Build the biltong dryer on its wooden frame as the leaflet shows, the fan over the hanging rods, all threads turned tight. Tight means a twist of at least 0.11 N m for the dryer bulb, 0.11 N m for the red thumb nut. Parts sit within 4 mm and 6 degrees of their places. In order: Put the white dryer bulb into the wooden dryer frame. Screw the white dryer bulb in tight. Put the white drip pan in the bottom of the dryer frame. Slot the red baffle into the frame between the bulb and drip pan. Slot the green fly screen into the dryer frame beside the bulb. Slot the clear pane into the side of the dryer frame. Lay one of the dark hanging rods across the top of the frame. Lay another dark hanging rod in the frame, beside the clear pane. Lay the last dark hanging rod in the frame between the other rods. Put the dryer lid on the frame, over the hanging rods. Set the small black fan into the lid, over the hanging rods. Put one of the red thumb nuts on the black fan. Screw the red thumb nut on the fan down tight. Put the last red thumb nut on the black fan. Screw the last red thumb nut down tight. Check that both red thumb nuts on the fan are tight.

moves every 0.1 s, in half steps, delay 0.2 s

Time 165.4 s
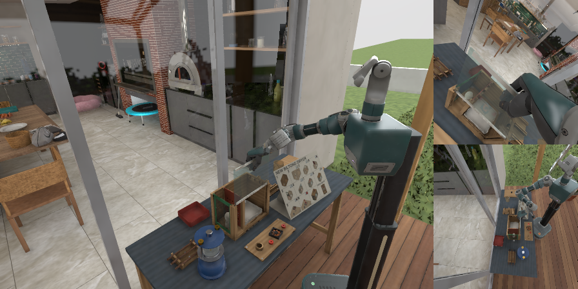C525 R538668521489599505417488555000t516540624i521554626m505551624r488547622l472550609e595647578

hold
R503516496
R503534496
R503546496501498502500
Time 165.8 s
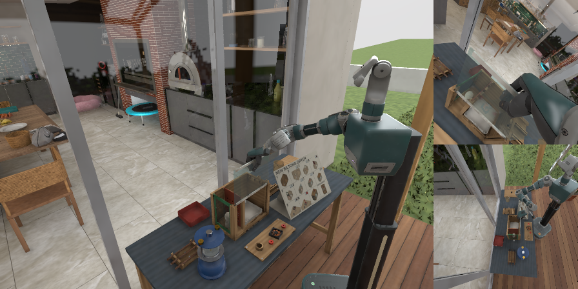C525 R537669520489599505417488555000t516540624i521554626m505551624r488547622l472550609e595648578

R503546496
R503556496e516520505
R503566496e518522504
R501578497e521526503
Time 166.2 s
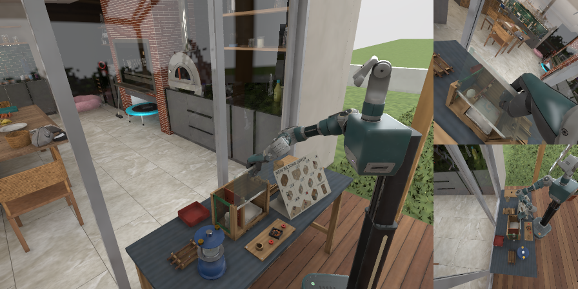C525 R538682520488599505417487554000t516540624i521554626m505551624r488547622l472550609e598652578

R501586497e524532499
R503592496t501533482i497474486e523532497
R503592496e522532495
R501588497e520528495
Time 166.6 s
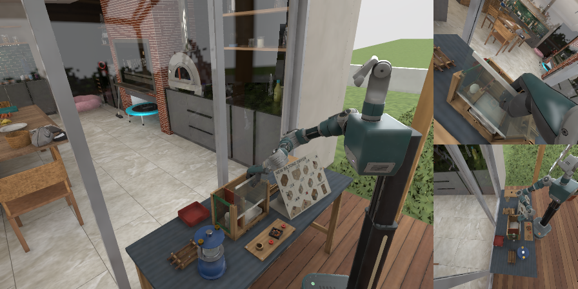C525 R538697520488599506417487554000t516540624i521554626m505551624r488547622l472550609e603658578

R501580497i497475487r500495497e516526492
R501562497500500500500e512520494
R503544496e509514495
R504528498i497474487r501497498
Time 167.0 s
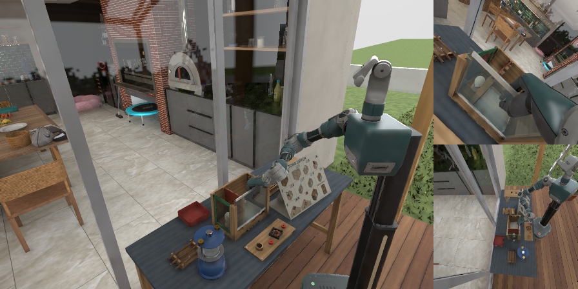C525 R538714520489599506417487554000t516540624i521553626m505551624r487546621l472550609e606664576

R504522498
hold
R501502497
Rt500533483i497475487r501495497
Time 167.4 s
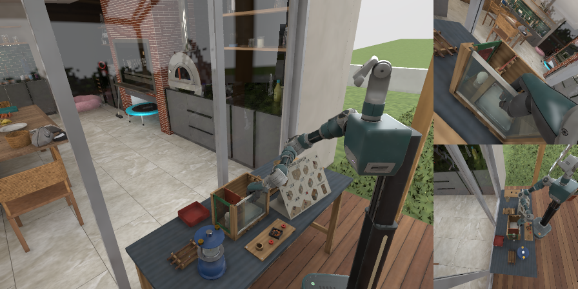C525 R538719520488599506417487554000t516540624i522554626m505551624r487547621l472550609e607665576

hold
hold
Ri497474486r502496498
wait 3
R501500497t499518493i498487494m500497498r500498499
Rt499500500i499500500m500499500r499500500
Rt500499500i500501500m500501500r500501500l500501500
Rt500499500i501501500m500502500r500502500l500502500
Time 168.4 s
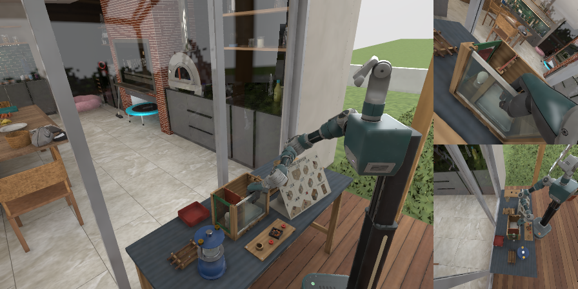C525 R538719520488599505417487554000t516539624i521554626m505551624r488547621l472550609e607665576

Rt500499500i501502500m500502500r500502500l500503500
Rt500498500i500502500m500503500r500503500l500504500
R502500499t500491500i500510499m500509501r500511500l500511500
Rt499486500i500515499m500514501r500515500l500515500
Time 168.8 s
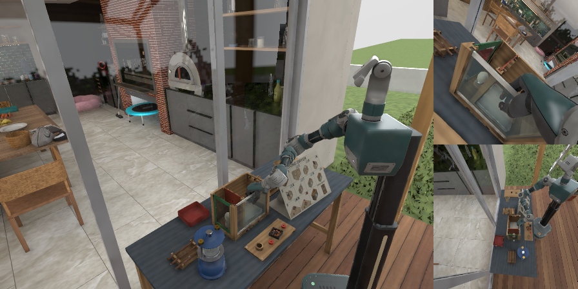C525 R538720520488599505417487554004t516536624i522557626m505554624r488550621l472553609e607665576

Rt499490500i500511499m499513501l500515500
Rr500510500l501510500
Rr500507500
Rl500502500
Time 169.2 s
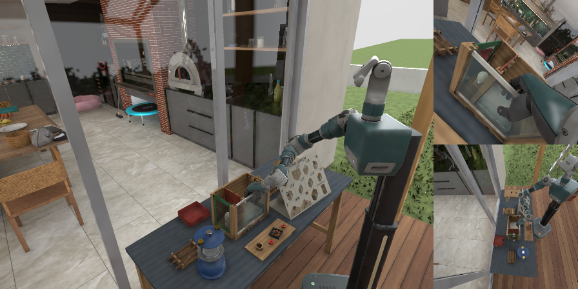C525 R538720520488599506417487554029t515525624i521570625m504568625r488565621l472570609e607665576

Rl500501500
hold
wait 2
R501480497
R503460496
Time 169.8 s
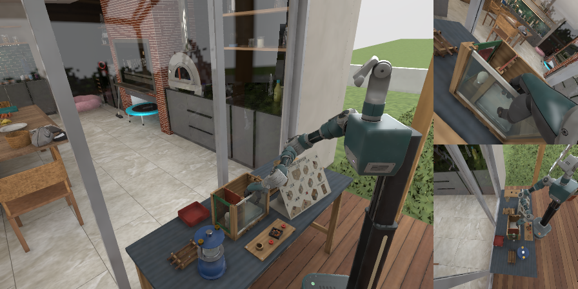C525 R538720520488599506417487554030t515524624i521570625m504569625r488570621l473572609e607665576

R503446496
R504448498
R502448499e488480508
R503448496e486478507
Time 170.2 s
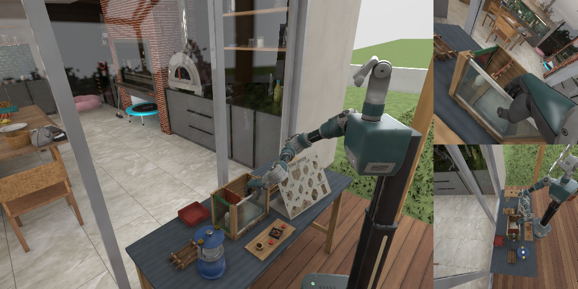C525 R538709520488599505417487554030t515524624i521570625m504569625r488570621l473572609e606663577

R503444496e486478507
R503442496e488480506
R502444499
R502454499
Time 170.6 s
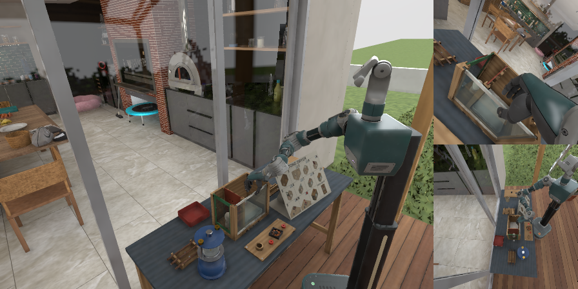C525 R538700520488599505417487554030t515524624i521570625m504569625r488570621l473572609e603659578

R502472499
hold
hold
R503500496
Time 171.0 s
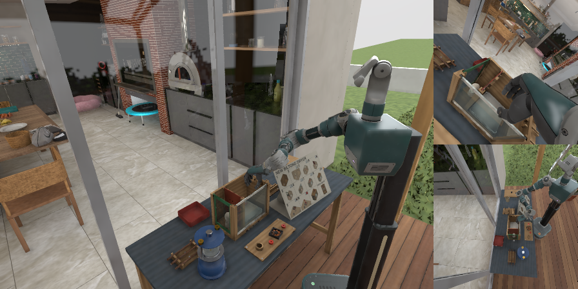C525 R538693520489599505417487554030t515524624i521570625m504569625r488570621l473572609e602657578

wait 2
Rt500499500i499502500
Rt500491501i499510502m500491494r500495498l500499500
Rt500479502i497523502m501478478r501479485l503486495
Rt500470500i495530499m502477462r502472468l506471480
Rt500472497i495525496m501486462r502477454l506471463
Rm501497475r501492464l502483460
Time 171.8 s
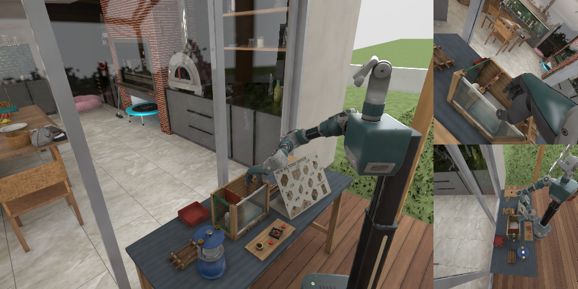C525 R538693520489599505417487554050t515505626i518592627m505548603r489549605l476556603e602657578

Rm500499490r501499479l501495475
Rm500499494l501500490
Rr500501497
Rr500500498l501500498
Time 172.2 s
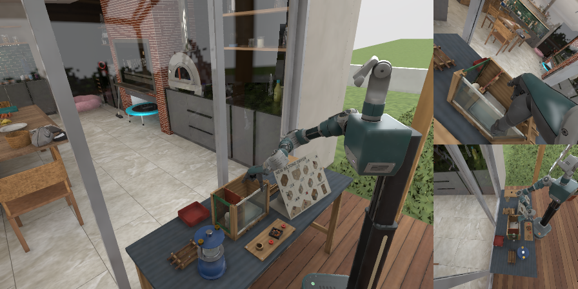C525 R538693520489599505417487554071t515488623i515603624m506544577r490540568l479538564e602657578

Rl500500498
Rr500500499l500500498 B501501499
Rl500500498 B503505497
B508512492
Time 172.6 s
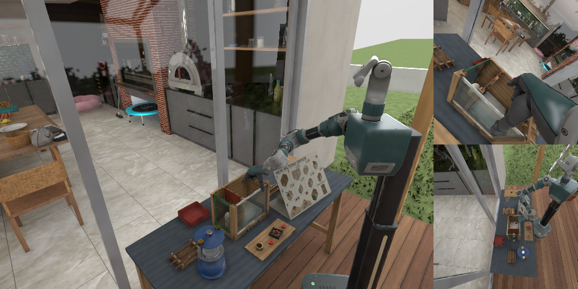C525 R538693520489599505417487554071t515488623i515604624m506543575r490540566l479539562e602657578

B514520486
Rl500501499 B520528480
B525535476
B529542472
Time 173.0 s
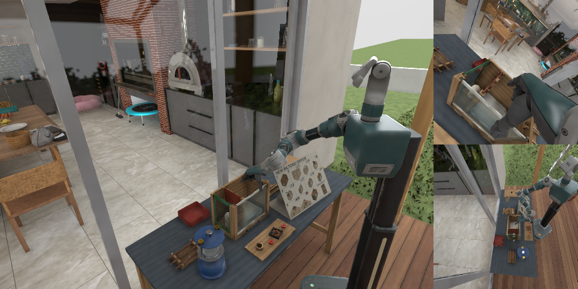C525 R533693518489599506419487557071t515488623i515604624m506543575r490540566l479539560e599657574

B534547467
B537551464
B540554461
B542557460
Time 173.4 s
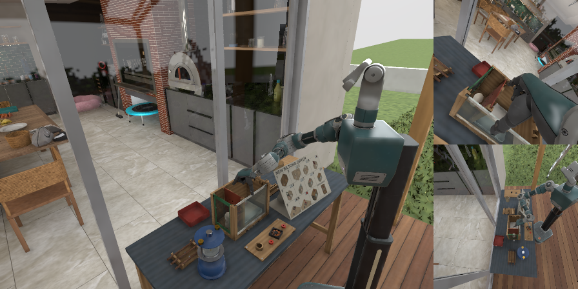C525 R521693513489599507424487564071t515488623i515604624m506543575r490540566l479539560e591657563

B544559458
B544560457
B544560457
B543558458
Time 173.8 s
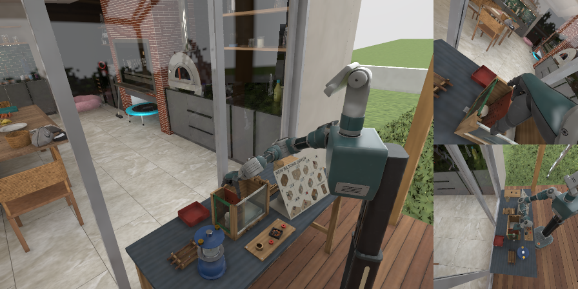C525 R502694509490599508433487574071t515488623i515604624m506543575r490540566l479539560e580657551

B541556461
B538553463
B535549466
B531543469
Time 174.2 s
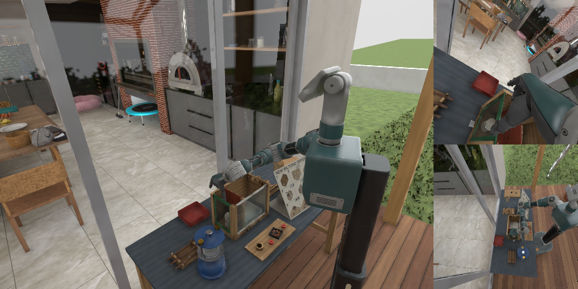C525 R487694507491599509441487580071t515488623i515604624m506543575r490540566l479539560e568657540

B527537473
B522531478
B517524483
B511517489
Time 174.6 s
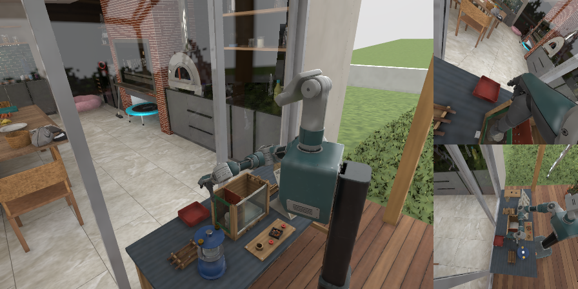C525 R475694507492599510448487585071t515488623i515604624m506543575r490540566l479539560e559657533

B506509494
hold
hold
hold
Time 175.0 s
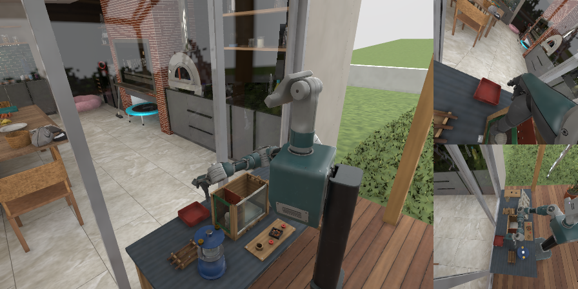C525 R473693507492599510449487585071t515488623i515604624m506543575r490540566l479539560e556657531

hold
hold
hold
hold
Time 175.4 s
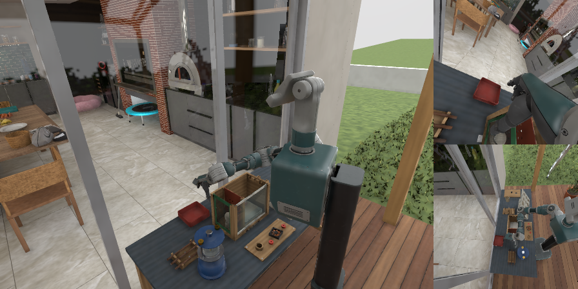C525 R473693507492599510449487585071t515488623i515604624m506543575r490540566l479539560e556657531

hold
hold
hold
hold
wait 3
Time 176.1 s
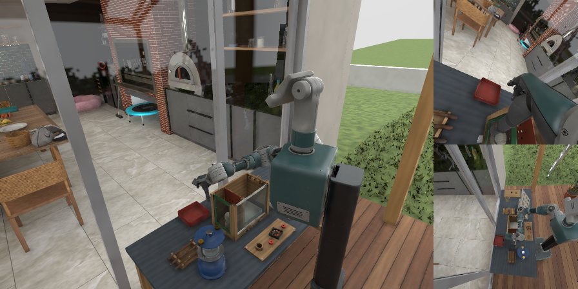C525 R473693507492599510449487585071t515488623i515604624m506543575r490540566l479539560e556657531

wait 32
R496504493496498497500t500505501i500499500
R489512488493496495500t500512501i500493501
R479526481492494493500t500516501i500489501
R475536477493494495500t500514501i500491500
R473546473493494495500t500513500
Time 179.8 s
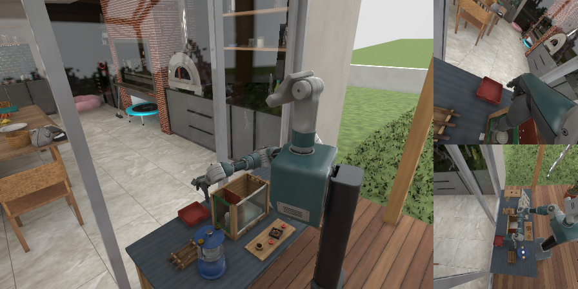C525 R470697505496600505446493584052t515501624i515593627m506543575r490540566l479539560e554658530

R473550473493496495500t500513500i500493499
R472552472493496495500t500511500i500490500
R472552472494496496500t500511500i500490500
R472552472494496496500t500509500i500489500e477512476
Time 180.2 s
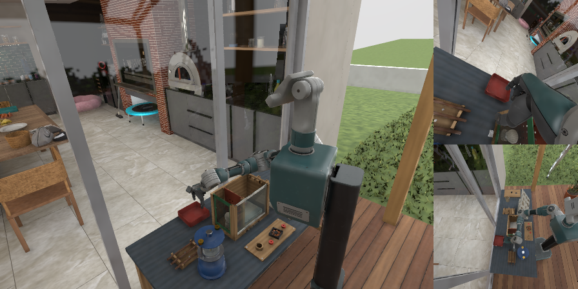C525 R464708500500600500444500583033t515516624i515583626m506543575r490540566l479539560e550662525

R471554474494496496500t500508500i500489500
R471552474494494496500t500508500i500488500
R473554473495494494500i500490500
R471552474495496494500t501509498i501489498m500500499r500500499l500500499
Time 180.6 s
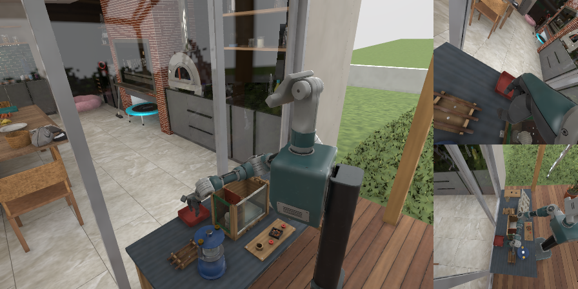C525 R459719494503600495441505580016t515526625i515570626m506543575r490540566l479539560e546665519

R470552472494496496500t500501500i499497500r499500500l500499500
R471552474494496496500t500501499i500497499r500500501
R472554476493496495500t501513496i502485495m500500498r500500499l500500499
R472554476495496494500t500500501i500499500m500500501r501500500l501500500e468504463
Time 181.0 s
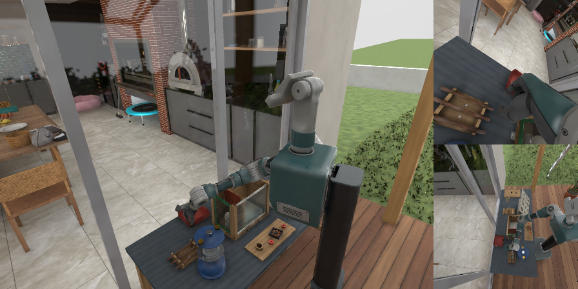C525 R453730489507599491439511578008t515530624i516563625m506543574r490540566l478539560e541668512

R471554474495494494500t500502500i500498500m500500501
R469552475493494495500t501510497i501491497m500500498r500500498l500501498
R472552476493494495500t500497501i499504501m500501500r499500500l500501500
R476548479493496495500l500500501
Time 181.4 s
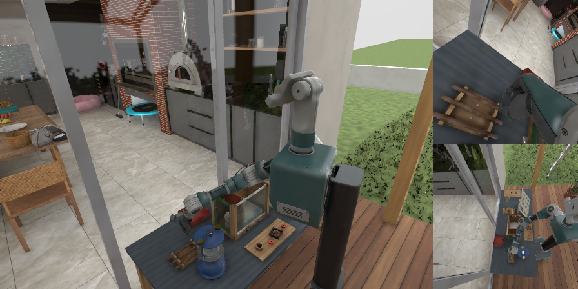C525 R447741485512598486437518575000t516539622i517553622m506543572r490540565l479539558e534669504

R479544481495496494500m500500502l500500501
R482538487495494494500r500500501
R487528488495494494500e469486466
R492514493496496496500e478486482
